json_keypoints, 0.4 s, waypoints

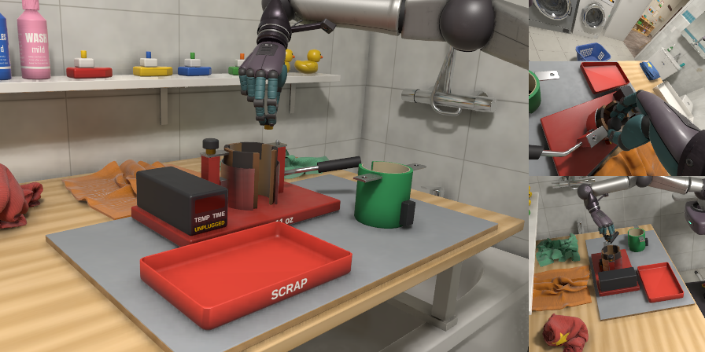R 616 247 189, 0 -1 -100, -63 78 0, 21, tips 14 29 124, 24 64 125, 6 66 125, -10 43 56, -22 42 51. Camera -112 792 324, 78 -57 -26, -59 -81 4
{"arm": {"points": [616.4, 247.9, 309.4, 629.2, 231.0, 189.5, 603.3, 263.3, 189.3], "thumb": [14.2, 28.9, 123.9], "index": [24.1, 64.5, 125.3], "middle": [6.5, 66.2, 125.1], "ring": [-9.8, 43.0, 55.6], "little": [-21.6, 41.6, 50.9]}}

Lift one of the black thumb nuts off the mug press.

{"arm": {"points": [579.5, 351.7, 312.1, 578.2, 338.5, 192.1, 580.5, 365.0, 192.1], "thumb": [17.2, 44.9, 119.9], "index": [22.9, 56.1, 123.2], "middle": [5.8, 59.5, 122.7], "ring": [-10.0, 42.5, 56.0], "little": [-20.9, 40.7, 51.6]}}
